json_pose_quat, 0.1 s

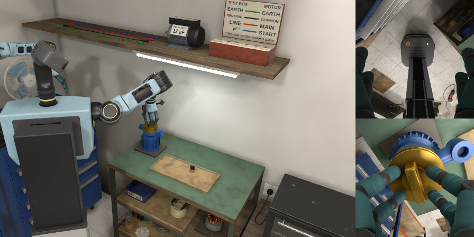R 450 -475 188, 0 0 -100, -94 -34 0, 30, tips 19 -25 130, 19 21 130, -19 26 131, -19 -20 130. L 473 42 416, 0 0 -100, 0 -100 0, 112, tips 19 66 131, 19 -66 131, -19 -66 131, -19 66 131. Base. Camera -1115 -222 1038, 86 -23 -46, -24 -97 4
{"right": {"position": [0.450, -0.475, 0.188], "rotation": [0.002, 0.820, -0.573, 0.001], "gripper": 0.030, "thumb": [0.019, -0.025, 0.130], "index": [0.019, 0.021, 0.130], "middle": [-0.019, 0.026, 0.131], "ring": [-0.019, -0.020, 0.130]}, "left": {"position": [0.473, 0.042, 0.416], "rotation": [0.000, 1.000, 0.000, 0.000], "gripper": 0.112, "thumb": [0.019, 0.066, 0.131], "index": [0.019, -0.066, 0.131], "middle": [-0.019, -0.066, 0.131], "ring": [-0.019, 0.066, 0.131]}, "base": [0.000, 0.000, 0.000]}

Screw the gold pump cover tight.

{"right": {"position": [0.450, -0.475, 0.189], "gripper": 0.034, "thumb": [0.019, -0.024, 0.131], "index": [0.019, 0.026, 0.130], "middle": [-0.019, 0.025, 0.131], "ring": [-0.019, -0.025, 0.131]}}
